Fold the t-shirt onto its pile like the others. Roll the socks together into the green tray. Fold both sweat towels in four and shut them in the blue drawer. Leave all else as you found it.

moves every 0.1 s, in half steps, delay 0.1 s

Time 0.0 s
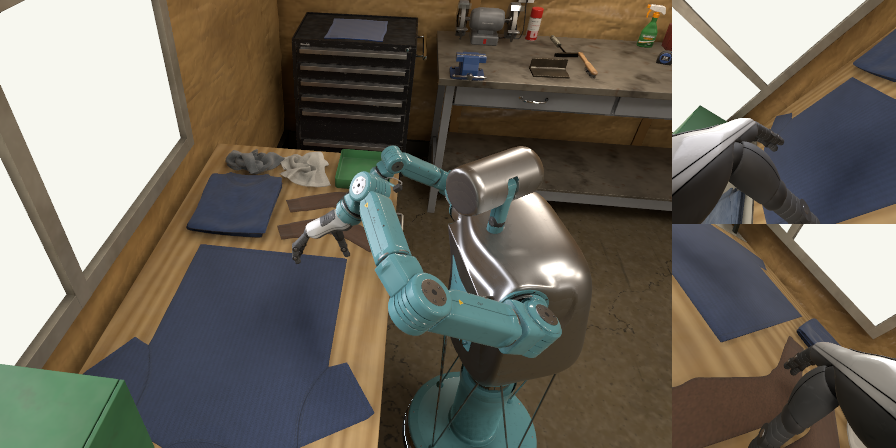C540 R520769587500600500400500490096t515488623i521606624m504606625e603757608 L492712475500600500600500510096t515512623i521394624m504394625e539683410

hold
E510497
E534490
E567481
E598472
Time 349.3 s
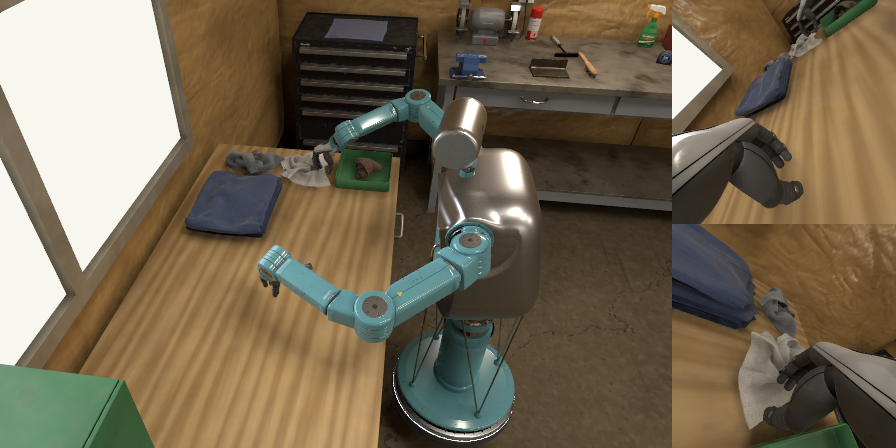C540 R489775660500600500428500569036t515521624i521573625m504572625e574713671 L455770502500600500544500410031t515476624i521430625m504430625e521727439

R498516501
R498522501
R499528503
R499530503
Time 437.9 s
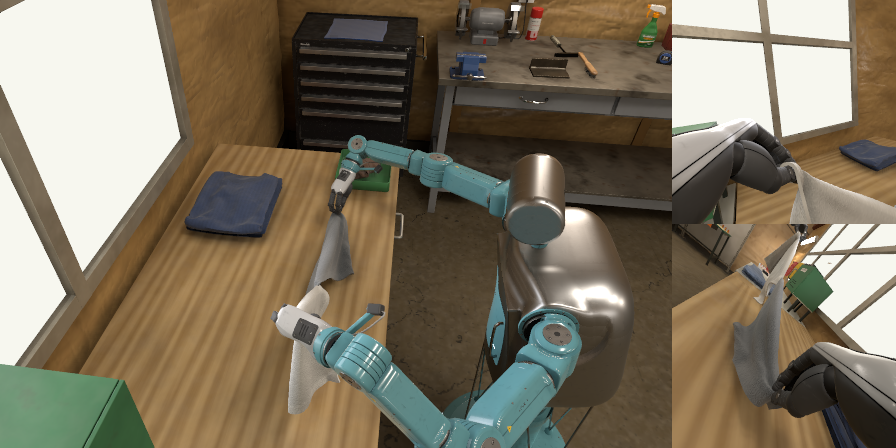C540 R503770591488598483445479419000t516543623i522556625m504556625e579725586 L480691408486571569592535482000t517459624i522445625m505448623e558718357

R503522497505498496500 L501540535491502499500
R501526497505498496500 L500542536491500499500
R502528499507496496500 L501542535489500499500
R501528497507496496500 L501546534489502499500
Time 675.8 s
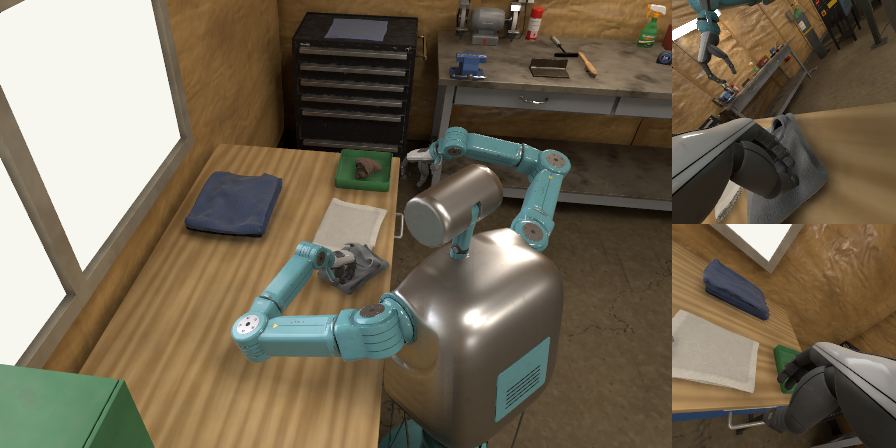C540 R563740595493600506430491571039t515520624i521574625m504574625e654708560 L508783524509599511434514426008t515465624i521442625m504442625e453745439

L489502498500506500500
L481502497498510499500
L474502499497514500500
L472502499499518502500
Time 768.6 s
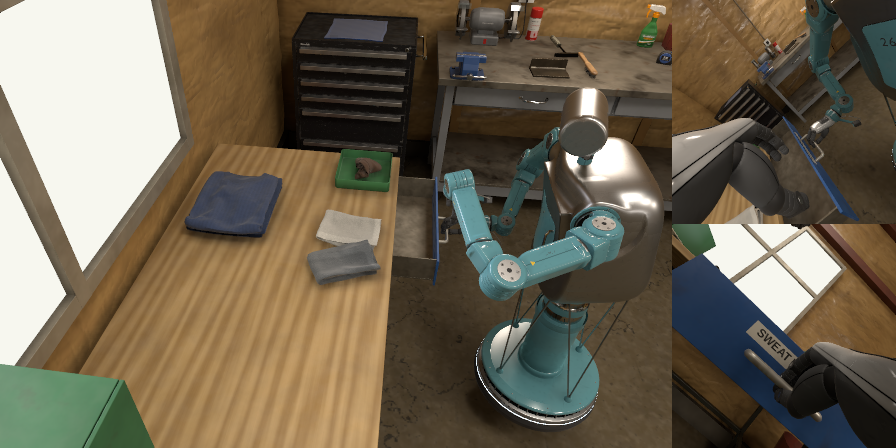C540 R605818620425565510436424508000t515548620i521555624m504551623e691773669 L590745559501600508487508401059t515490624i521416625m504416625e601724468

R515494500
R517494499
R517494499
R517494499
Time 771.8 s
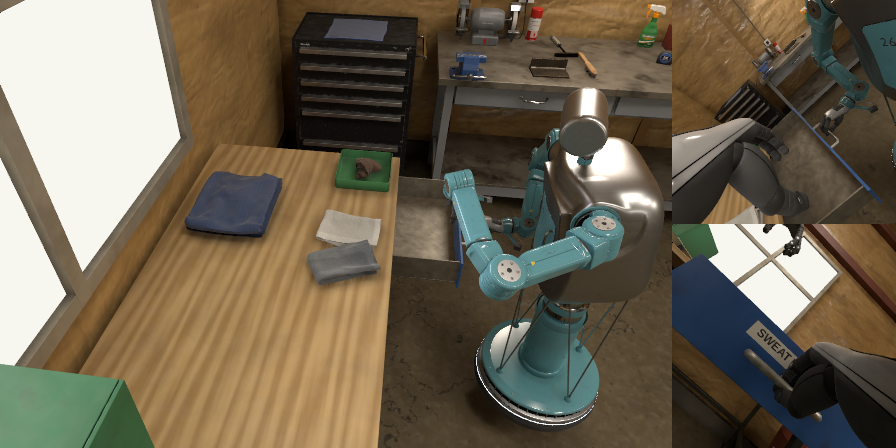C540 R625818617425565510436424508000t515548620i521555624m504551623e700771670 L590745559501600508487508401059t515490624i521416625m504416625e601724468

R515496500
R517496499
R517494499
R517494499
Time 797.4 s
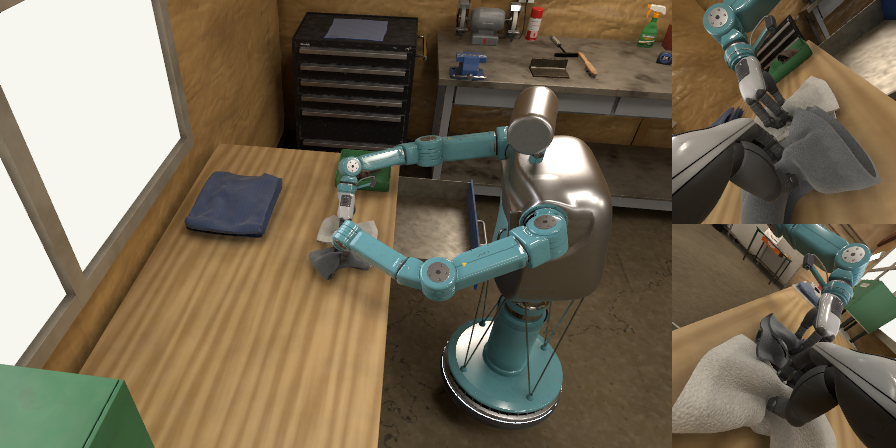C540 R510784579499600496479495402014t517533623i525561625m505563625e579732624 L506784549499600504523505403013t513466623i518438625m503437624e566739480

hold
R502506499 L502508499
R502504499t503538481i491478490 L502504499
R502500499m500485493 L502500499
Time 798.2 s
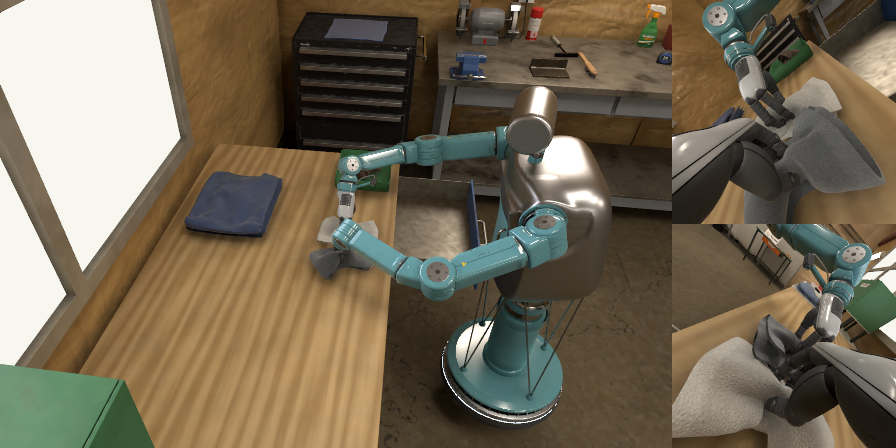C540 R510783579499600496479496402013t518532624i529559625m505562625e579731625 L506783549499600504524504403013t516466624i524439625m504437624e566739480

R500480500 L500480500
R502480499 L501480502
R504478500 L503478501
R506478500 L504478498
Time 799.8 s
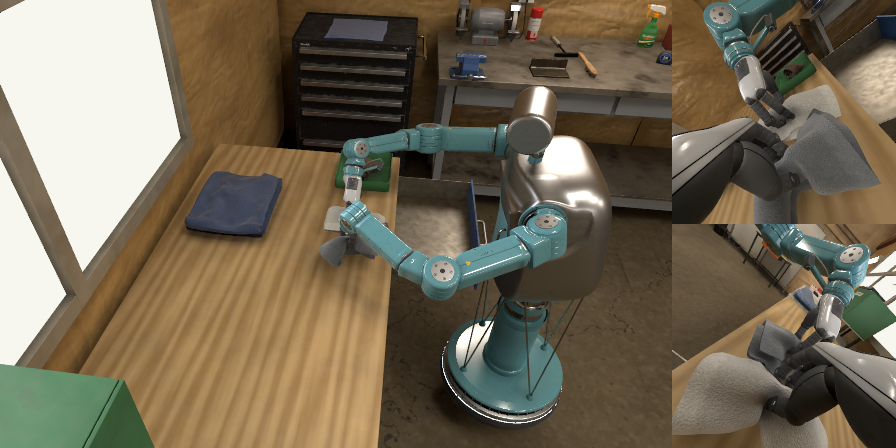C540 R515766578499600496480496402013t518532624i529559625m505562625e580725635 L510767548499600504524504403013t516466624i524439625m504437624e566732475

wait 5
B498498500
B493492500
R503500501 B486483500
B478474500
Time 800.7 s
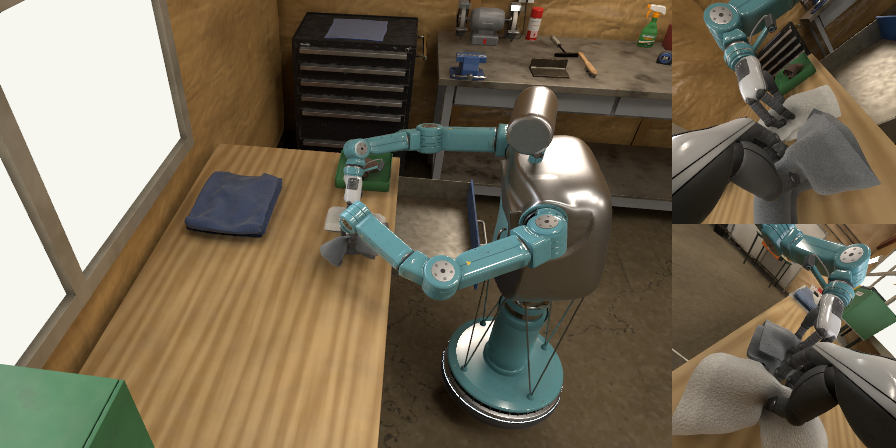C540 R516767578500600496480496402013t518532624i529559625m505562625e581725636 L511767549499600504524504403013t516466624i524439625m504437624e567732476

B472466500
B467460500
B463455500
B459451500
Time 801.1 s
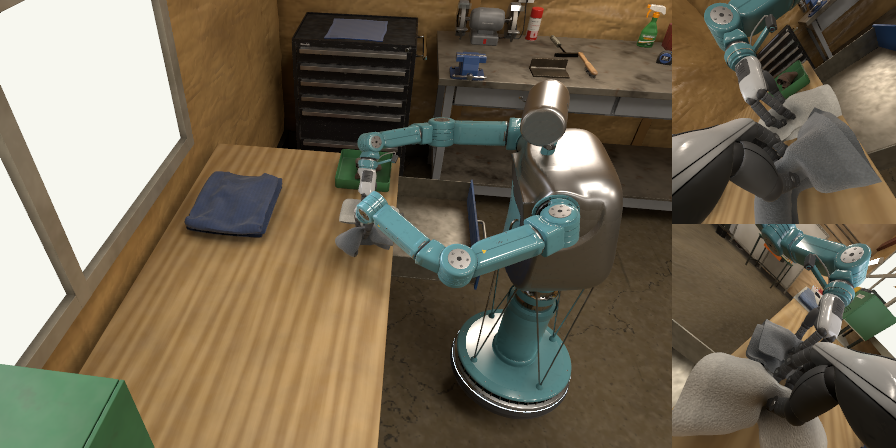C540 R529767591499600496480496402013t518532624i529559625m505562625e595725648 L525767561499600504524504403013t516466624i524439625m504437624e580732488

B458450500
B459450500
B460452500
B463455501
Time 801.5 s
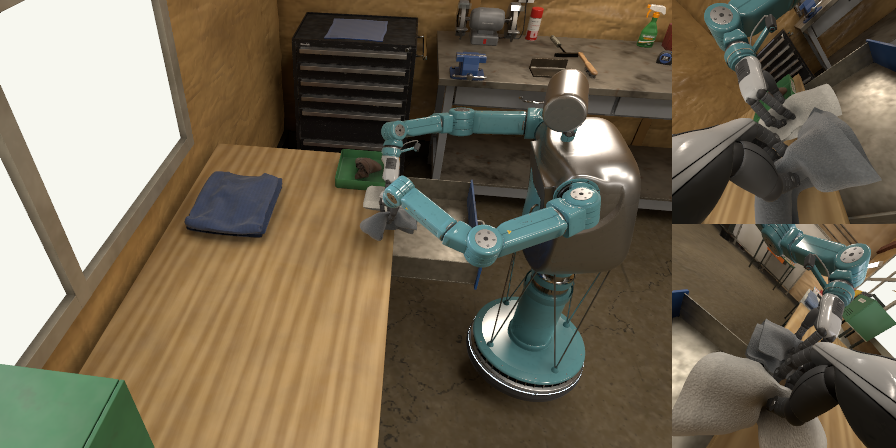C540 R551767610499600496480496402013t518532624i529559625m505562625e616726667 L546767580499600504524504403013t516466624i524439625m504437624e601732507

B467460500
B472466500
B478474500
B485482500
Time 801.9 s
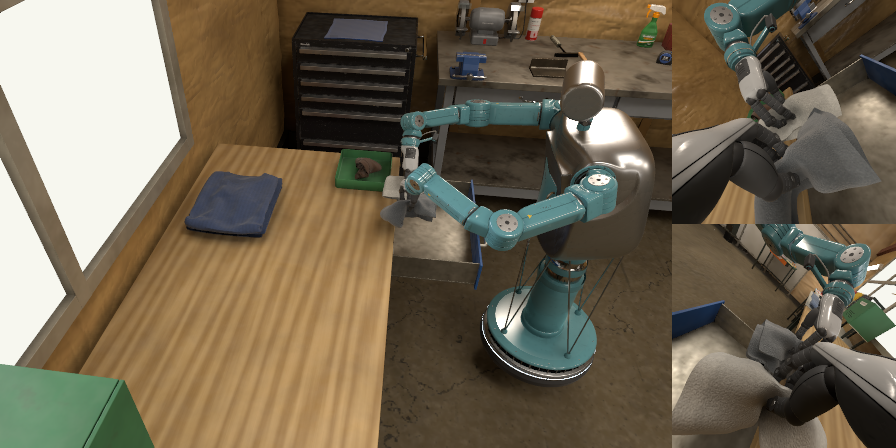C540 R568767625499600496480496402013t518532624i529559625m505562625e633726683 L563767596499600504524504403013t516466624i524439625m504437624e619732523

B493491500
L497502499
hold
hold
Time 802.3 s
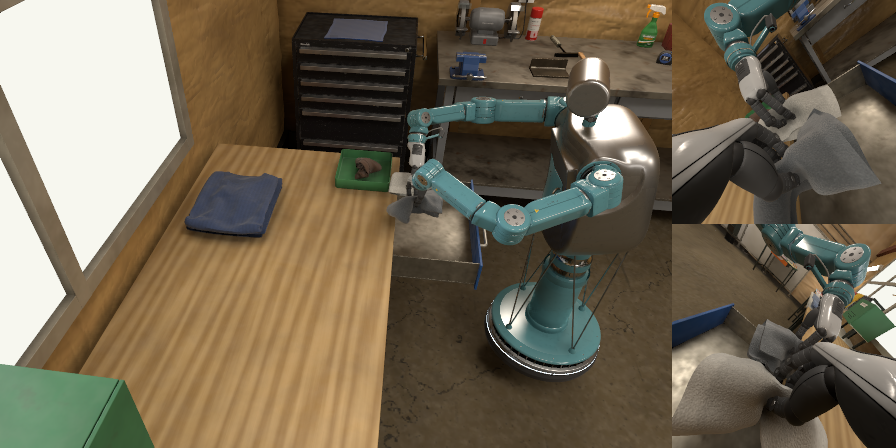C540 R572767630499600496480496402013t518532624i529559625m505562625e638726687 L568767600499600504524504403013t516466624i524439625m504437624e623732527

hold
hold
hold
hold
hold
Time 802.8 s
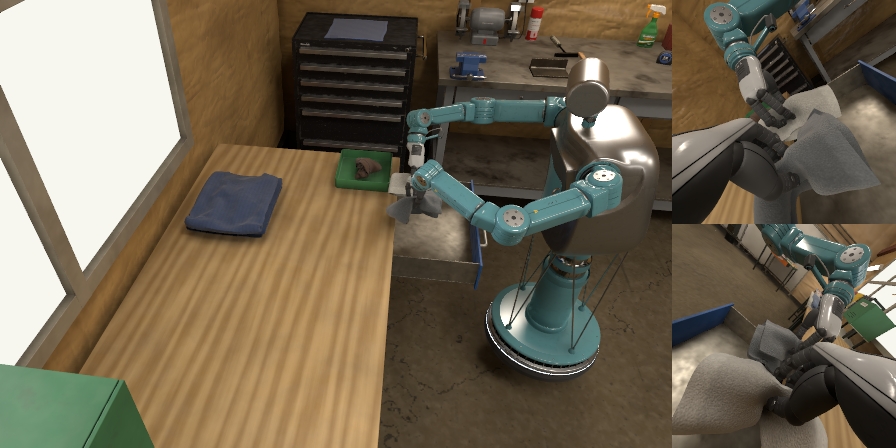C540 R572767629499600496480496402013t518532624i529559625m505562625e637726687 L568767600499600504524504403013t516466624i524439625m504437624e623733527

R508500503 L508500503
R516500507 L516500507
R529500512 L531500511
R542502518 L544502517
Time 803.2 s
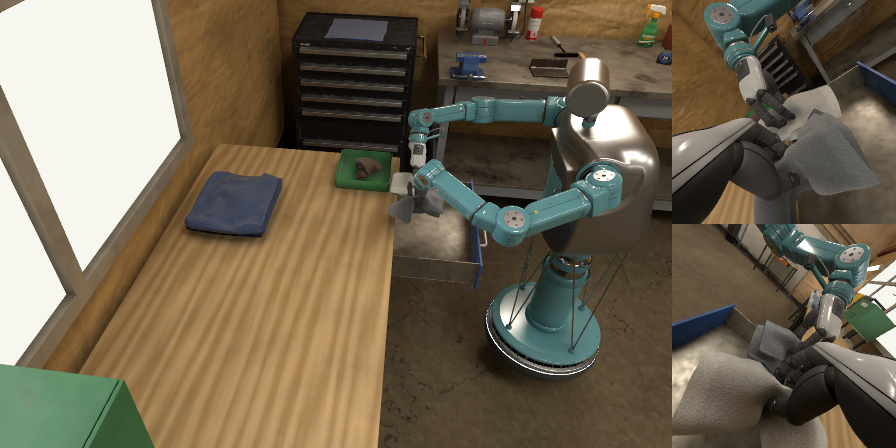C540 R574767630499600496480496402013t518532624i529559625m505562625e638726689 L570767601499600504524504403013t516466624i524439625m504437624e623733526

R551506520 L551506520
R554508521 L552508522
R549510519 L547510520
R542512518 L541512516
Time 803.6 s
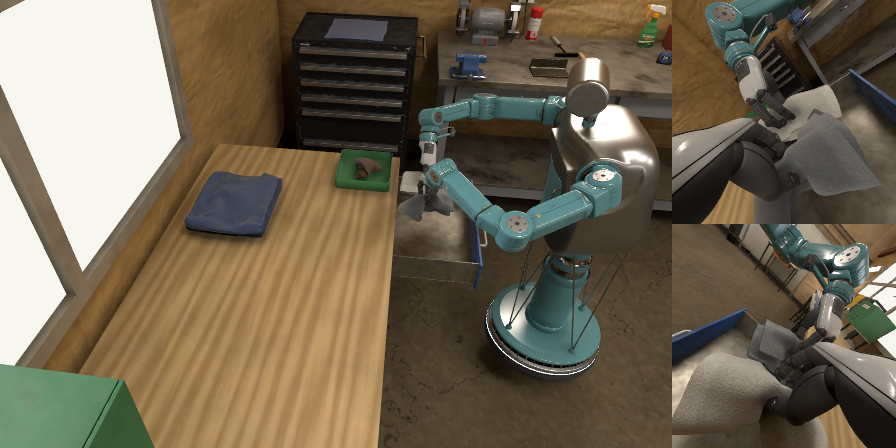C540 R585768634499600496480496402013t518532624i529559625m505562625e643729701 L580768605499600504524504403013t516466624i524439625m504437624e625735523

R531518513 L531518511
R523524510 L523524510
R518540506e513514516 L518540508
R515554505 L516554507
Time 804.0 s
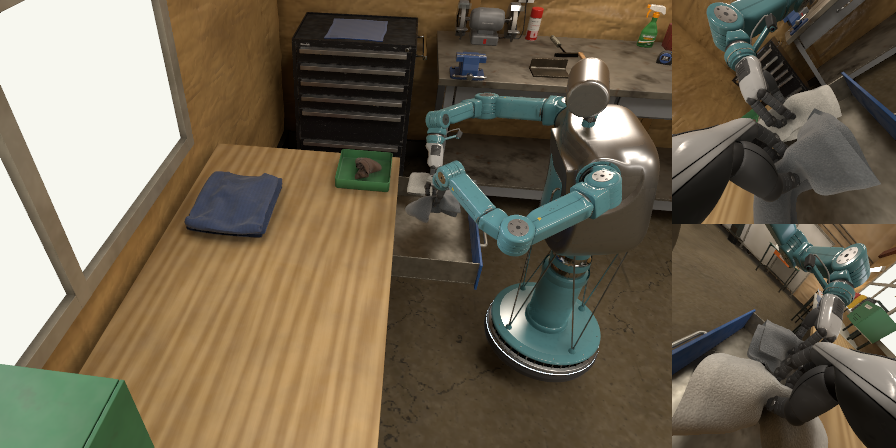C540 R591773637499600496480496402013t518532624i530559625m505562625e647732708 L587773607499600504524504403013t516466624i524439625m504437624e627737521

R510562504 L510562504
R508564503 L508564503e510524498
R503560503 L504560500
R501556502 L502554499
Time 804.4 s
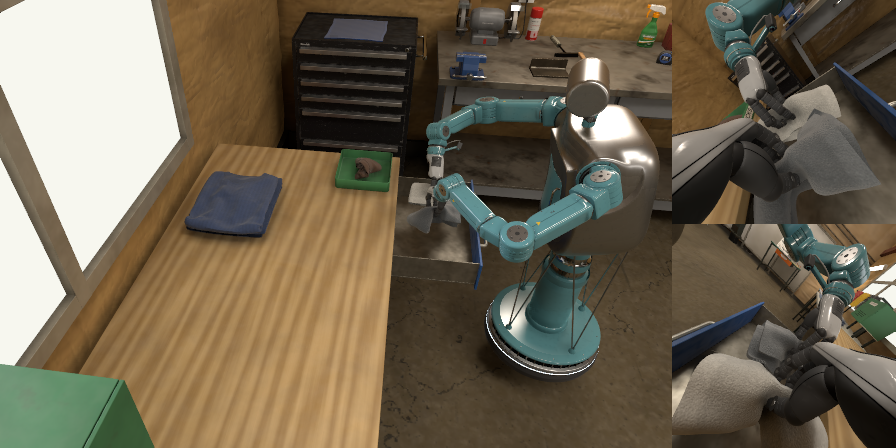C540 R593786638499600496480496402013t518532624i530559625m505562625e650737710 L589786608499600504524504403013t516466624i524439625m504437624e628743521

R500554500 L500554500
R500552500 L500552500
R500548500 L500548500
R500544500 L500546500
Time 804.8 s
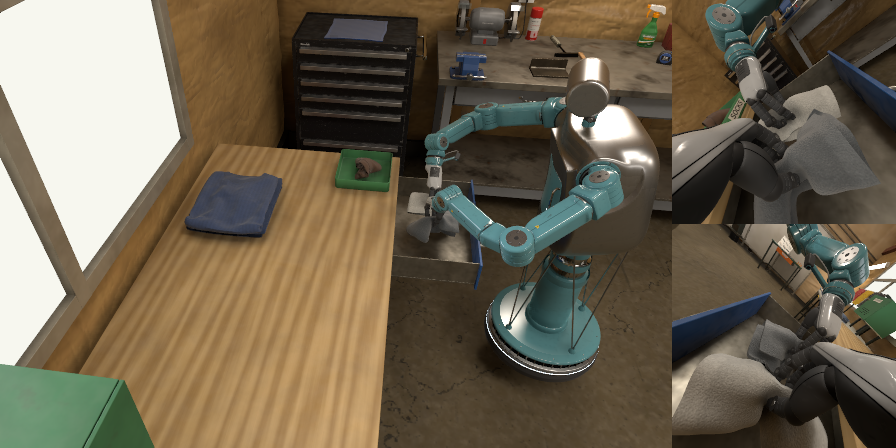C540 R593797638500600496480496402013t518532624i530559625m505562625e651743708 L589797608499600504524504403013t516466624i524439625m504437624e630748522

R500540500 L500540500
R500534500 L500536500
R502530499e500508496 L500530500
R502528499 L500530500
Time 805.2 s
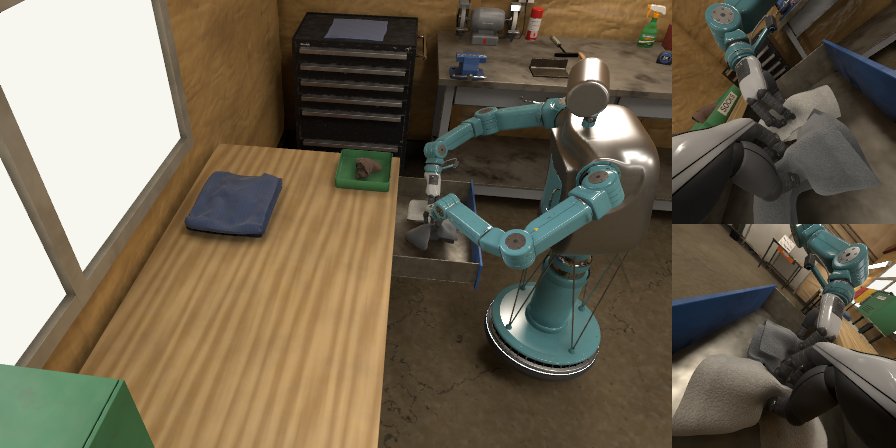C540 R593805638500600496480496402013t518532624i529559625m505562625e651747707 L589805608499600504524504403013t516466624i524439625m504437624e632751523

R500528500 L500528500
R500526500 L500526500
R500524500 L500524500
R500522500 L500522500
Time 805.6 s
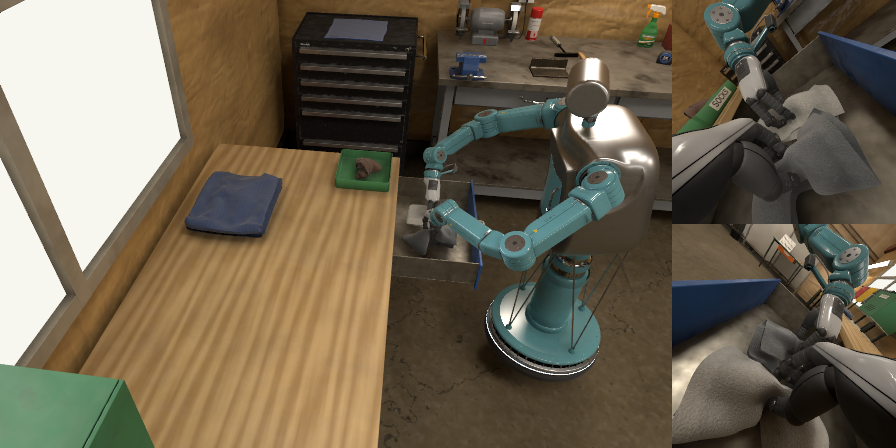C540 R593811638499600496480496402013t518532624i529559625m505562625e652749705 L589811608499600504524504403013t516466624i524439625m504437624e633754524

R500520500 L500518500
R500518500 L500516500
R500514500 L500514500
R500510500 L500510500
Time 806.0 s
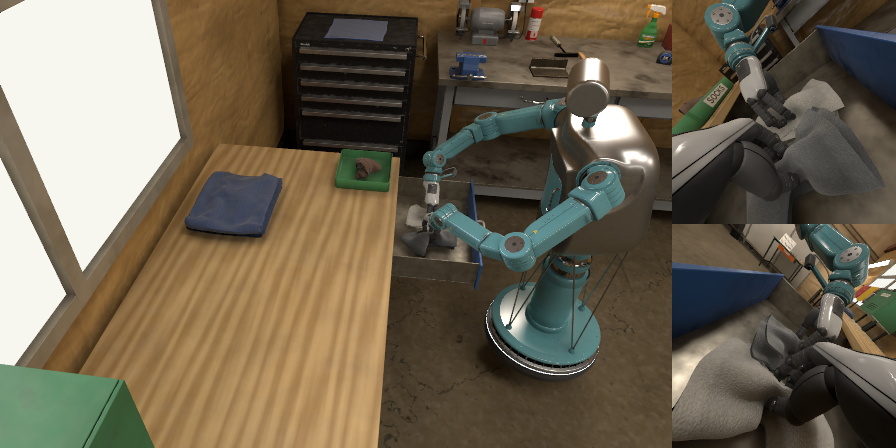C540 R593815638499600495480495402013t518532624i529559625m505562625e652752704 L589815608499600504524504403013t516466624i524439625m504437624e633756525

L500508500
R500506500
hold
hold
hold
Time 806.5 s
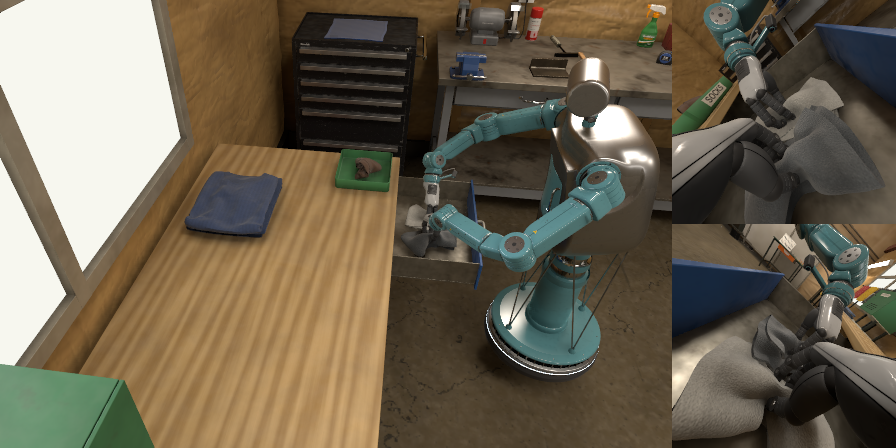C540 R593815638499600495480495402013t518532624i530559625m505562625e652752703 L589815608499600504524504403013t516466624i524439625m504437624e633756525

hold
Rt501533486i491482493m499488495 Lt504466484i496521491m500511496
R501504502t500529489i491485495m499489496 Lt503469486i496519492m500510496
Rt500526490i492486495m500490496 L501504497t503472488i496518493m500509497
R500506504t501515495i495492497m501494498 Lt501484495i497510497m500506499
R500506506t500501499i497501499m500501499 L500504496t501499499i499500499m501500500
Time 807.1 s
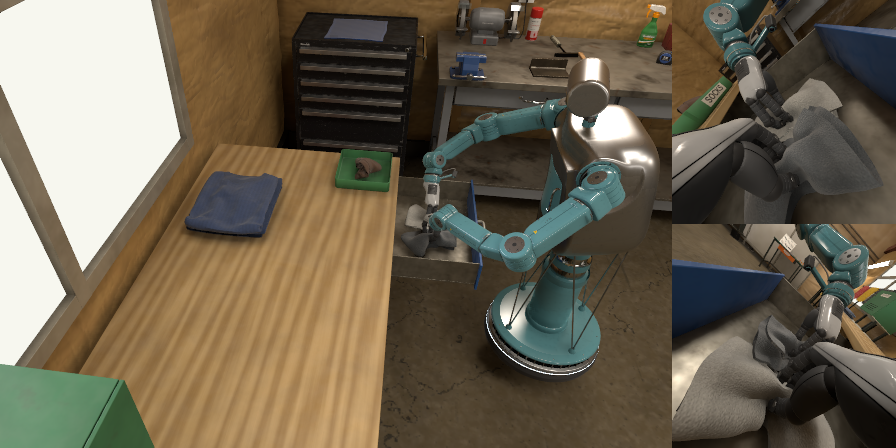C540 R593815638499600495480495402014t515532624i523561626m504562626e652752704 L589815608499600504523504403014t515466624i522439625m504437625e634757525

R500506506t500497500i498503500m500503500 L500504496t500504500i499497500m500499500
R500506506t500497500i499503500m500503500 L500502496t501505500i499496500m500497500
R500504506t500497500i499503500m500503500 L500502496i499497500
R500504506t500496499i499504499m501505499 L500502496t501503500i500496500m500496500
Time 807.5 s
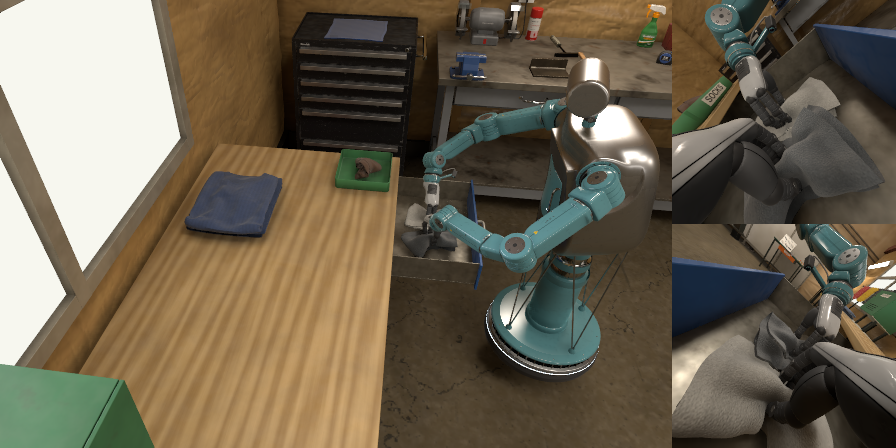C540 R593815638499600495481495402024t515527625i521566626m504566626e652752704 L589816607499600504523504403024t515473624i521434625m504434625e634757524

R500504506t500496499i499504499 L500502496t500503500i500496500
R502504506t500495500i500505499m501505500 L500502496t500504500i500495500m500495500
R502502506t500496500m500504500 L500502496i500496500
R502502506t501494500i500505500m500506500 Lt500504500i500495500m500495500
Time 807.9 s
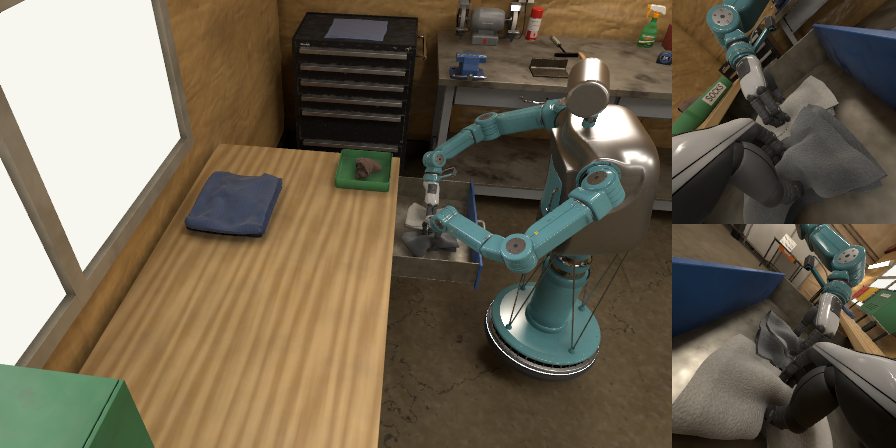C540 R594815639499600495480495402034t515523624i521572625m505571625e653752705 L589816606499600504523504403033t515477624i521430625m504429625e634757524

R500504506t501495500 L501504497t500504500
Rt501493500i500505500m500506500 L500504496t500505500i500495500m501495500
R500502504m500504501 L500502496
R502502506t500494500i500505500m500505501 L500502496t500505500i500495500m501495500
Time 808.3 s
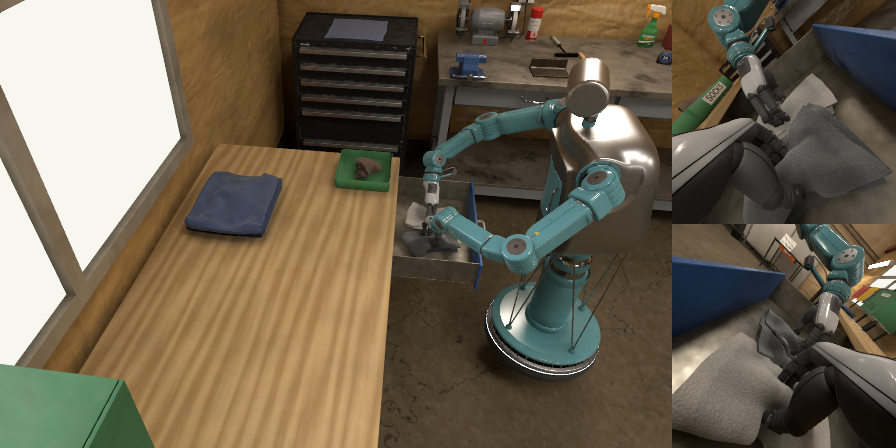C540 R594816640499600495480495402045t516517624i521577625m504577624e653752705 L589816606499600504524504403042t515481624i521425625m504425625e634757523

R502504506t500495501 Lm500497500
R502504504t500494501i500505501m500505501 L501502497t501505500i500495500m500496500
R500502504 L502504495
R500502506t500495500i501504500m500505500 Lt501505499i500496500m500496500
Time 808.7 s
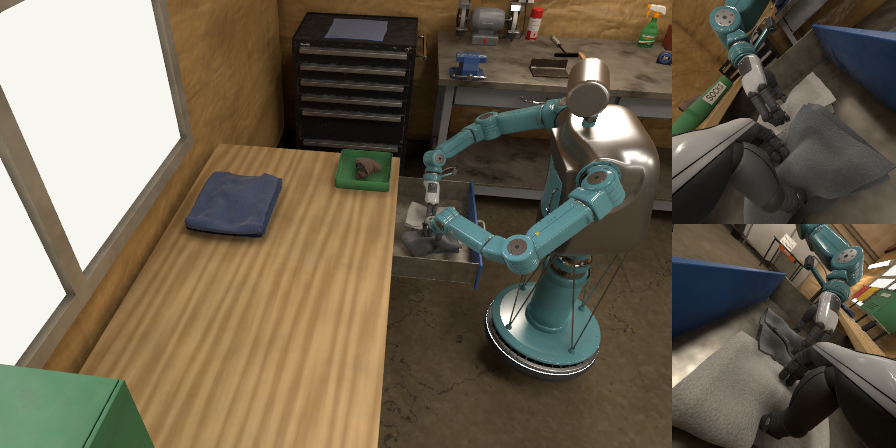C540 R594816641499600495480495402056t515512624i521582625m504582626e653752706 L590816605499600504524504403050t515486624i521420625m505420625e635756522

L501502497
R502504504t500495500i501504500m499504500 L501502497t500505500i500496500m499496500
R502504504m499502500 L500502496
R502504504t500495500i500504500m500504500 L500504496t500504500i500496500m500496500
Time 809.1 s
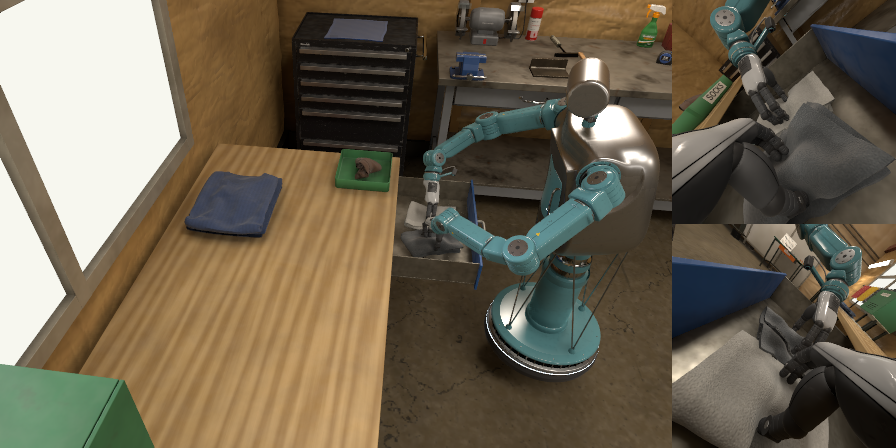C540 R594816642499600496480496402063t515508624i522586625m504586625e654752706 L590816604499600504524504403059t516490624i521417625m504417625e635756522

R500502504 Lm500498501
R500502504t500495499i499504499m500504499 L501502497t499504500i500496500m500497501
R500504506i499503500 L500502496t499503501
Rt500494499i499504500m500504499 L500502496i500496500m500496500
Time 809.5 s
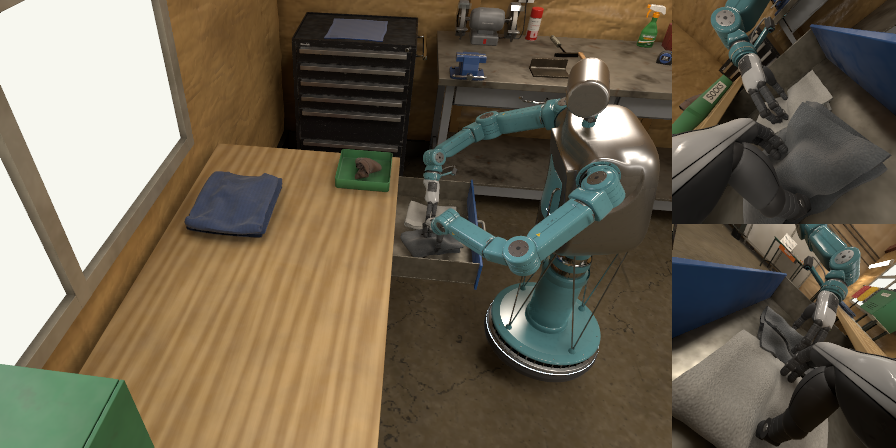C540 R594816643499600496480496402070t515505624i521590625m504590625e654752707 L590816603499600504524504403066t515494624i521413625m504413625e635756521

R502502504m500503500 L501504497t500499500
R502502504t500494500i500504500m500505501 L501504497t500499500i500496500m500496500
R500504506 L501502497
L501502497
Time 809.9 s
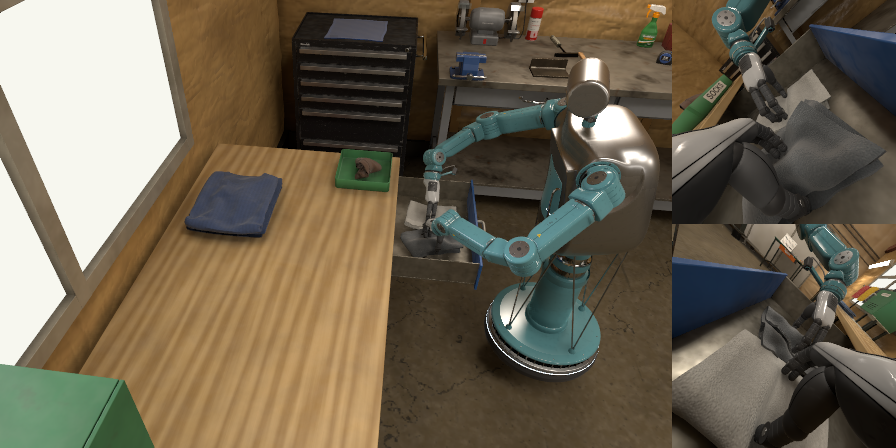C540 R594816644499600496481496402078t515500624i521594625m504594625e654752707 L590816603499600504524504403070t515494624i521410625m504410625e636757520

Rt500501500i501500500 Lm500499500
R501502502t500510501i500494501m500497500 Li501500500m501500500
Rt500518501i500488501m500494500 Li500501500m500501500
R500502500t501523500i500485501m500492500 Lm500502500
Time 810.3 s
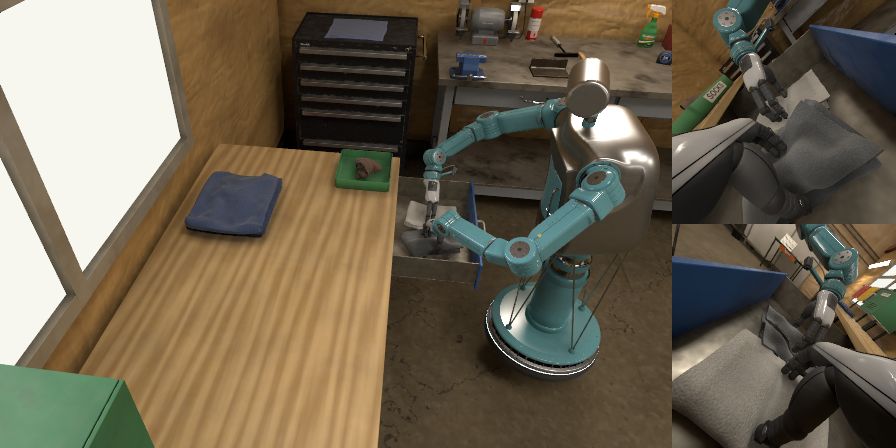C540 R595816644499600496481496402074t515504624i521592626m504594625e655752708 L590816602499600504524505403071t515495624i521409625m504409625e636757520

Rt501514499i500490500m500494500 Li500502500
Ri500494499m500494500 Li500502501m500502501
Rt500503499i500495499m500492500 Li500503501m500503501
Rt500501500
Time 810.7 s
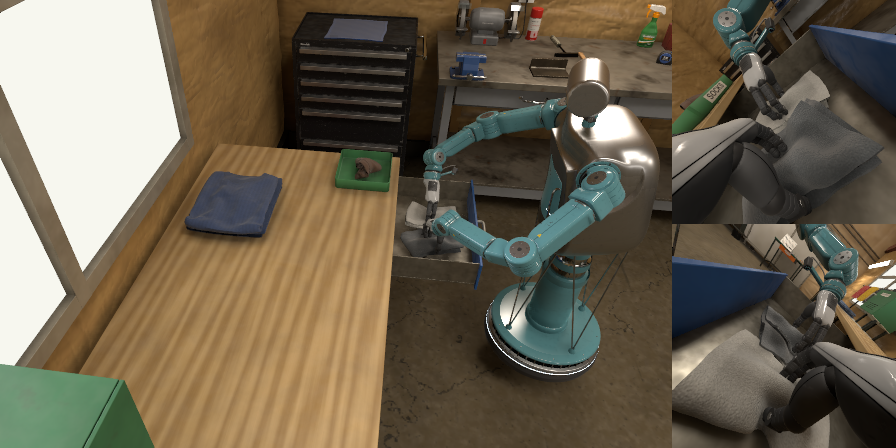C540 R595816644499600496481495402047t516520624i521580626m504585625e655752708 L590816602499600505524505403070t515495624i521410626m504410626e636757520

Rm500495500
Rt499500500i500498500m500496500 Li500502500m500502500
Rt499500500
Lm500502499
Rt500499500
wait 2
Li500501499
Rt500499500 Lm501501500
Rt500498500
Rt500495500i500502500m500501500
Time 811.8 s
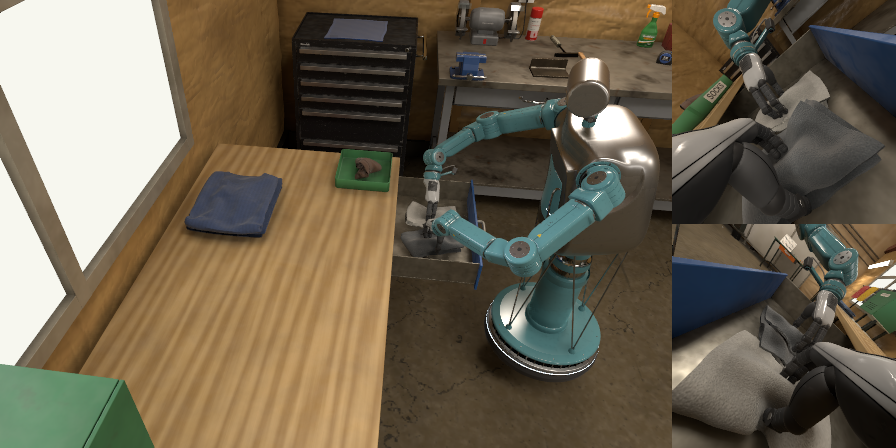C540 R595816644499600495480495402043t515519624i521577625m504579625e655752708 L590816602499600505524505403067t515495624i521412625m504412625e636757520

hold
Rt500496501i500503500
Rm500499500 Li500500501m500500501
Rt500495501i500504500m500502500
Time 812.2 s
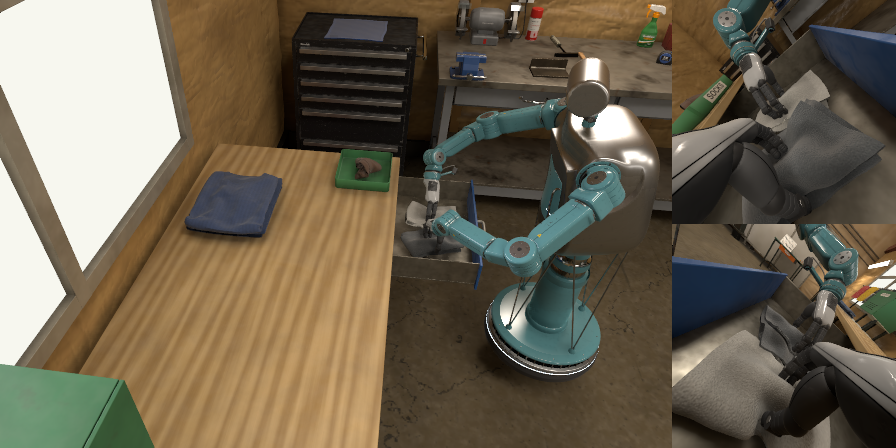C540 R595816644499600495480495402050t515515625i521579625m504580625e655752708 L590816602499600504524505403067t515495624i521412625m505412625e636757520

R499502503
Rt500496500i500503500
Rt500496499i500503500m500502500
Rt499496499i500503500m500503500 Lm499499500
Ri500503500
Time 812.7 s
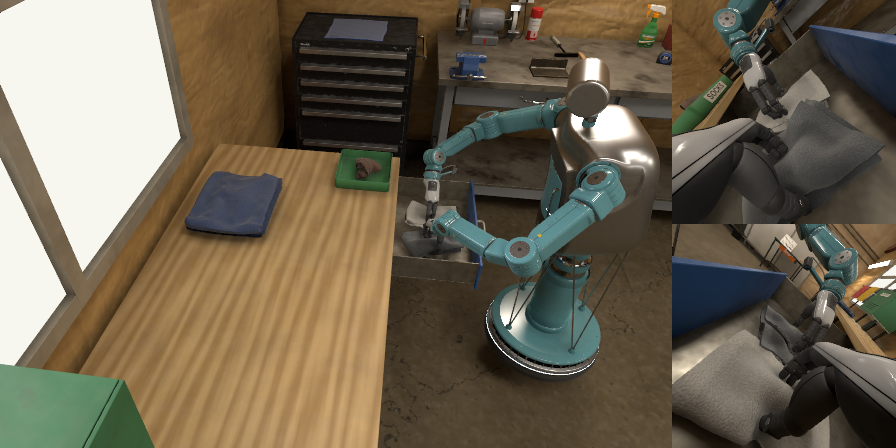C540 R595816644499600496481495402056t515511625i521582625m504582625e655752708 L590816602499600505524505403067t515495624i521412626m504412626e636757520

Rt500495500i500504500m501504500
Rt500497500m501502500
R501502502t500495500i500505500m500504500 Li500500499
Rm500503500
Rt500495500i500505500m500505500
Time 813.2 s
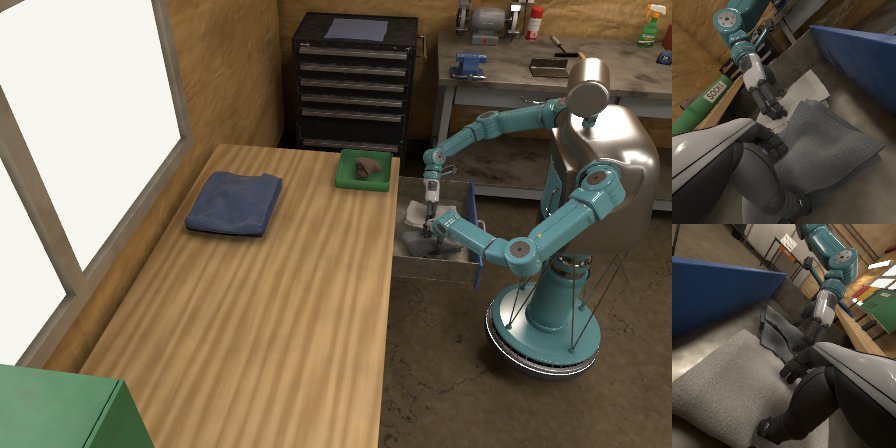C540 R595816644499600496480495402065t515507624i521587625m505586625e655752708 L590816602499600505524505403068t515495624i521412626m504412625e636757520

Lm500499500
Rt500495500i500504500m500505500
Ri500503500 Li500500501m501499500
Rt500495500i499504500m500504500
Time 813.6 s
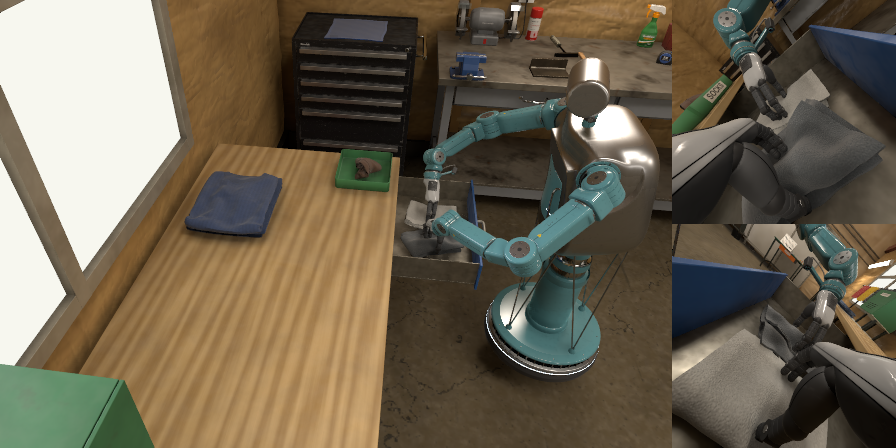C540 R595816644499600496480496402074t515503624i521591625m504591625e655752708 L590816602499600504524505403068t515495624i521412625m504412625e636757520

Rt501495500i499504499m500504500
R501500502
Ri500503499
Rt500501500i500499500m500500501
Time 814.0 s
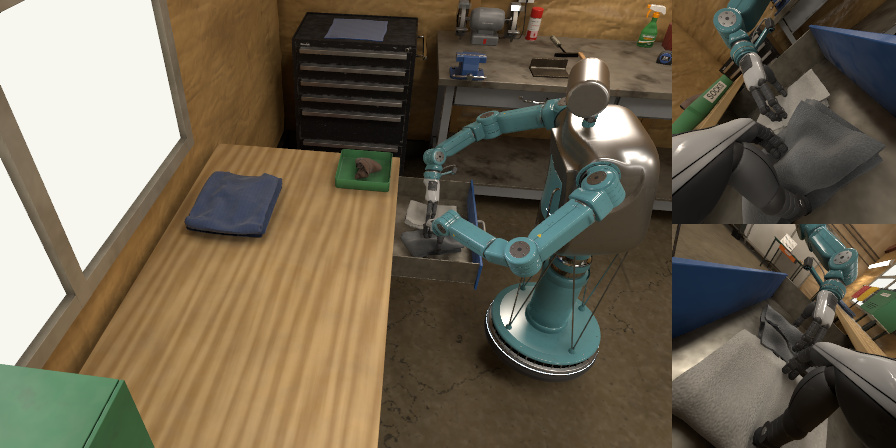C540 R595816644499600496480496402082t515498624i520595625m504595625e655752708 L590816602499600504524505403068t515495624i521412626m504411625e636757520

R498502501t500508501i500493501m500497500
Rt500515501i500488502m500494500
Rt500518500i500487501m500493499
Rt500512500i500492500m500495500
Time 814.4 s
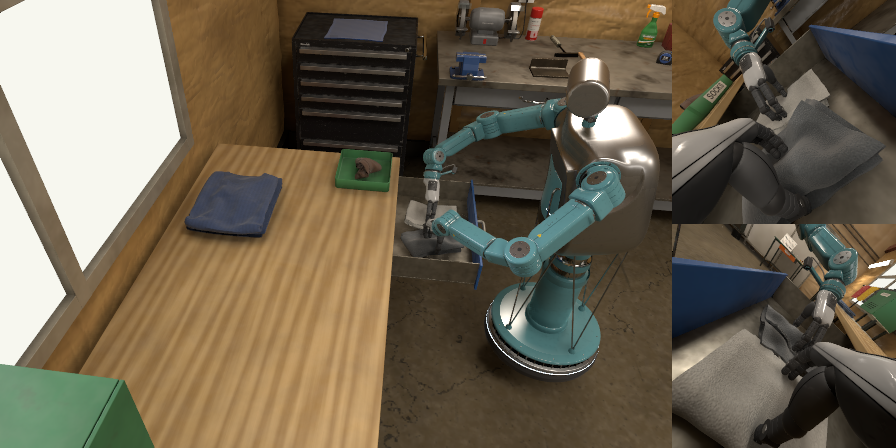C540 R595816645499600496480496402073t515504625i520590626m504593625e655752708 L590816602499600504524505403068t515495624i521412626m504411625e636757520

Rt500505499m500496500
Rt500502499i501496499m500494500 Lm499500500
Rt500501499 Li500500499
Ri500497500m500495500
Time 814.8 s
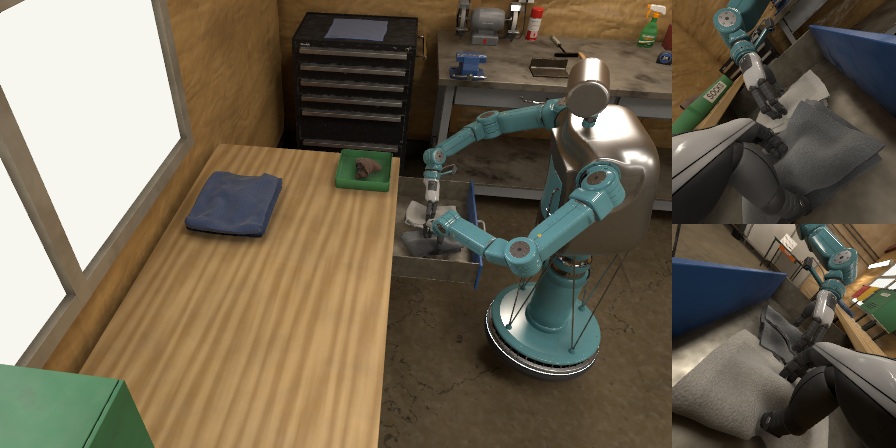C540 R595816645499600496480496402055t515515624i521582625m504586625e655752708 L590816602499600504524505403068t515495624i521412626m504411625e636757520

Ri500498500m500496500
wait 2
Li500500501
hold
Rt500500501 Lm501500500
R500500500 L500500500
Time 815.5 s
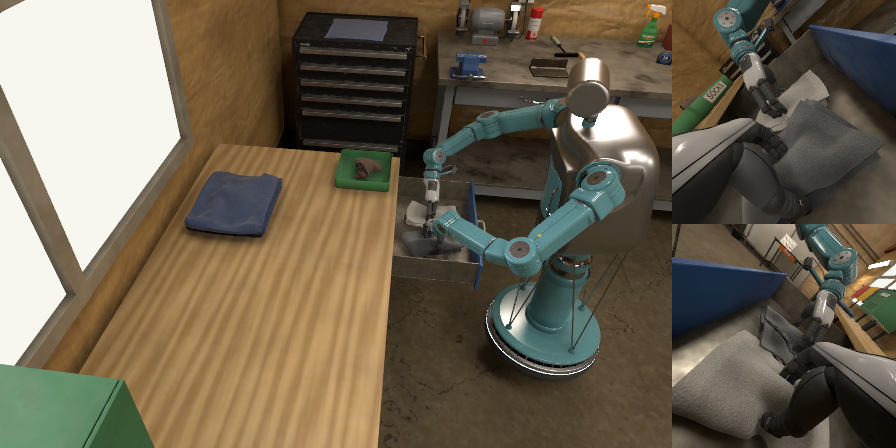C540 R595816645499600496480495402051t515515624i521579625m504581625e655752708 L590816602499600504523505403068t515495624i521412626m504412625e636757520

R500498500t500498500i500501500m500500501 L500498500
R500494500i500500501 L498496501
R500492500t500494500i500506500m500504500 L498492501
R500490500t500493500i500505500m500506500 L500490500
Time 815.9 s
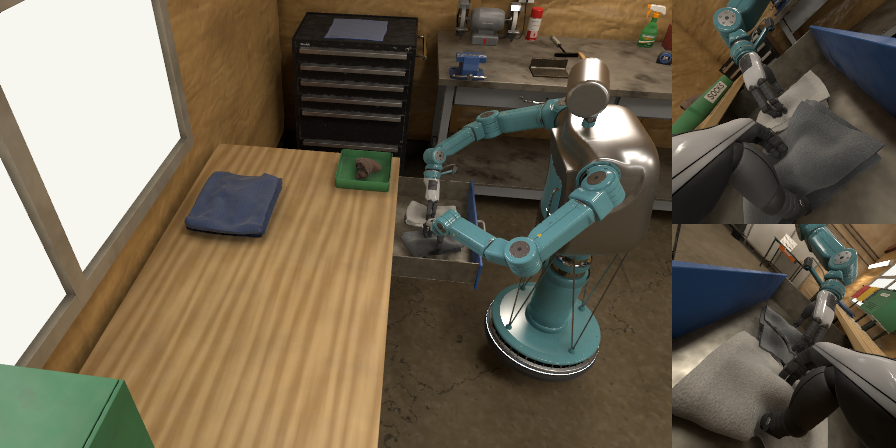C540 R595815645499600496480496402053t515513624i521580626m504582626e655752708 L590816602499600504524504403068t515495624i521412626m504411625e636756520

R500488500t500495500i500505500m500504500 L500488500
R500486500t500496500m500502500 L500488500
R500488500t500496500i500505500m500504500 L500488500
R500488500t500499500i500501500m500500499 L500488500
